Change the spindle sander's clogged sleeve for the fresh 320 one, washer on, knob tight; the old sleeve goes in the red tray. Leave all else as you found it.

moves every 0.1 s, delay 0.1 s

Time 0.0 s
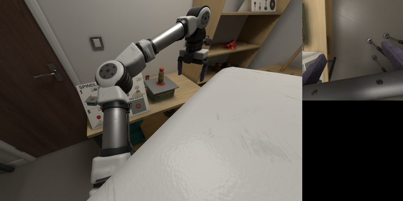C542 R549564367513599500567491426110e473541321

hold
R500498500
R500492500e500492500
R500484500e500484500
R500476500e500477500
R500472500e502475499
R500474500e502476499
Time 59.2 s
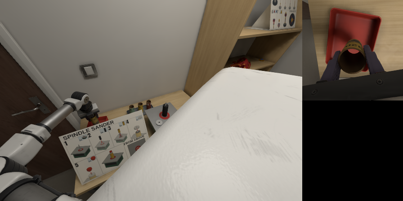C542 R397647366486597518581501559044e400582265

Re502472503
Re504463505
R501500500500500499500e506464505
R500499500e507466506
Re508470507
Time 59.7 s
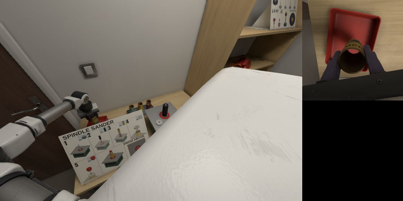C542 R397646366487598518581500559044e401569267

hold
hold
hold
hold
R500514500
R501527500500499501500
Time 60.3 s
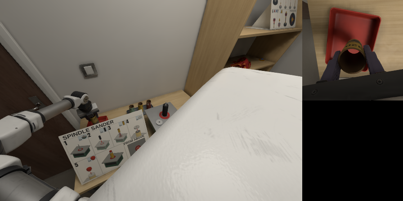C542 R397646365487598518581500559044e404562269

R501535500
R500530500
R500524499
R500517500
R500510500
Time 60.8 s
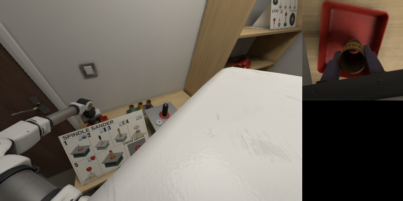C542 R397659365486597518581501559044e403569271

hold
hold
R500502500500500500519
hold
hold
hold
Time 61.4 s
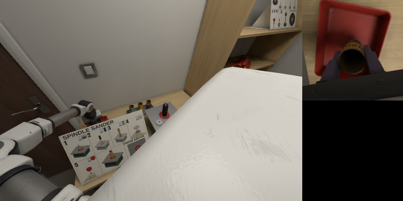C542 R397662366486597518581501559044e403570272

hold
hold
hold
hold
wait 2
R500485499500501500500
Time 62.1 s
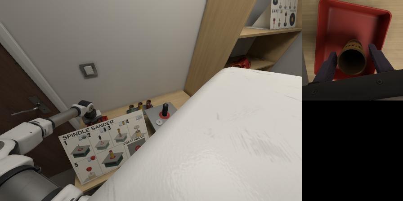C542 R397662366486597518581501559063e403570272

R501468500500502500500
R506453504501507500500
R516450510503514500497
R529455517503518500500
R540465523503519500500
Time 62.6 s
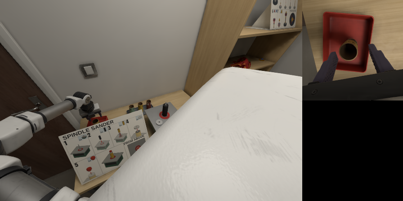C542 R401644368488597522588499548063e403562269

R548478528503518500500
R552487530504518500500
R554495531504518500500
R554499531504518500500
R554503531504518500500
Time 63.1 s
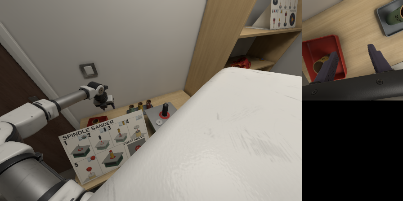C542 R425635382496595530598498518060e407559277

R554506531504519500500
R554508530504519500500
R553510529504518500500
R553511529504518500500
R553513529504518500500
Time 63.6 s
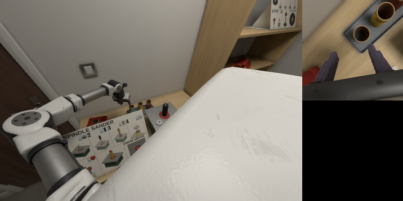C542 R452639397507593536599498486060e415566293

R552514529504518500500
R550515529504518500500
R543513524503515500500
R533510518502511500500
R518505509502506500500
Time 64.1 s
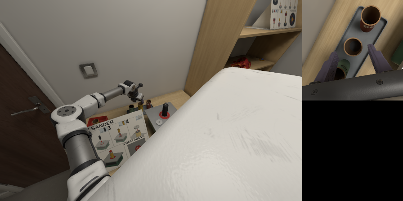C542 R476646411517591537591500458060e427575308

R507502503
hold
R499500500
hold
hold
Re501496501
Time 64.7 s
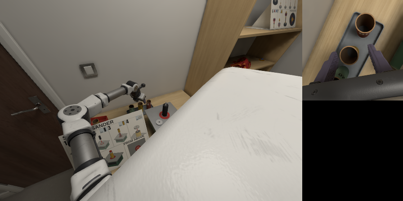C542 R479647412519591537589500455060e429577311

R500500500e504484502
Re507475503
Re510472504
R501500500e511474504
R500500500e511476503
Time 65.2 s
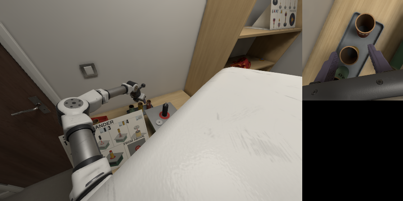C542 R479647412519591537589500455060e432569312

Re508485503
hold
hold
hold
R495511502499499500500
R490521504
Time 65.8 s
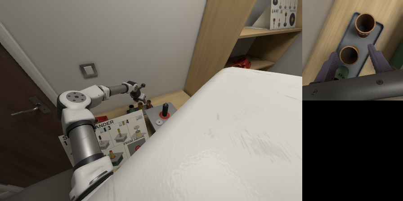C542 R479647413519591537589500455060e435563312

R491530503
R496529502
R500525500
R500517500
R500509500
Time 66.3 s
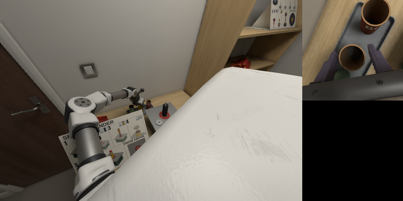C542 R477660414518591537590500455060e435571314

hold
hold
R500500500500500500497
R500500500500500500496
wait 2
R500500500500500500497
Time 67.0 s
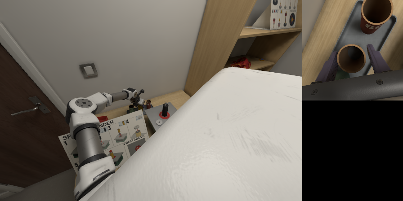C542 R477661414518591537590500455056e436572315

hold
R500500500500500500497
hold
R500500500500500500497
hold
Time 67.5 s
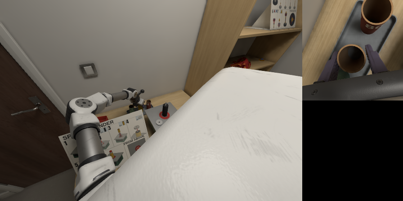C542 R477661414518591537590500455047e436572315

R500500500500500500497
hold
R500500500500500500497
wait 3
R500486500
R501470499500499500500
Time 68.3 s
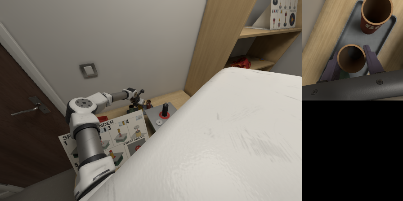C542 R477661414518591537590500455043e436572315

R504454496500498500500
R510448492500497500500
R517447488500497500500
R522449484500497500500
R525452481499497500500e497476488
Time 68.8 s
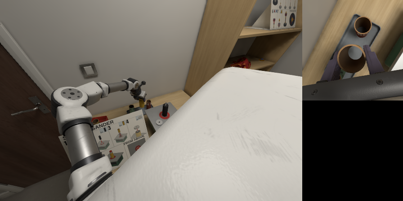C542 R481638410517591538591500459043e435558311

R528454479499497500500e492490489
R530457477499497499500e490500492
R532459476500497500500e492503495
R533460475500497500500e497501498
R535461475500497500500e501500501
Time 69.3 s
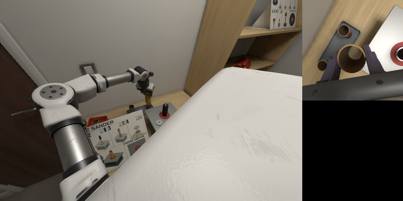C542 R496616399515591539593500464043e432552306

R536464474500497500500e504500503
R538466472500497500500e507500506
R539469471499497500500e510503509
R539473471499497500500e514497510
R537487472499497500500e515497510
